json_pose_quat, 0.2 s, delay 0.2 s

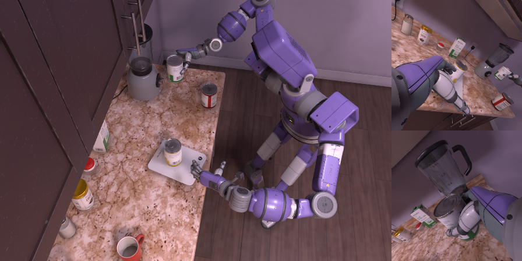R 336 -488 191, 86 33 -38, 36 -93 0, 67, tips 15 5 125, 20 86 125, 3 88 125, -13 88 122. L 495 -2 147, -53 -75 -39, -82 57 0, 96, tips 15 13 123, 21 -106 124, 4 -106 126, -13 -107 122. Camera 963 569 1377, -34 -48 -81, -82 58 0
{"right": {"position": [0.336, -0.488, 0.191], "rotation": [0.102, -0.816, -0.153, -0.547], "gripper": 0.067, "thumb": [0.015, 0.005, 0.125], "index": [0.020, 0.086, 0.125], "middle": [0.003, 0.088, 0.125], "ring": [-0.013, 0.088, 0.122]}, "left": {"position": [0.495, -0.002, 0.147], "rotation": [0.490, 0.385, -0.740, 0.254], "gripper": 0.096, "thumb": [0.015, 0.013, 0.123], "index": [0.021, -0.106, 0.124], "middle": [0.004, -0.106, 0.126], "ring": [-0.013, -0.107, 0.122]}}

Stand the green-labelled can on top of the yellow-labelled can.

{"right": {"position": [0.412, -0.426, 0.227], "rotation": [0.158, -0.793, -0.245, -0.535], "gripper": 0.052, "thumb": [0.018, 0.049, 0.116], "index": [0.020, 0.062, 0.122], "middle": [0.004, 0.074, 0.123], "ring": [-0.012, 0.081, 0.122]}, "left": {"index": [0.021, -0.106, 0.125]}}
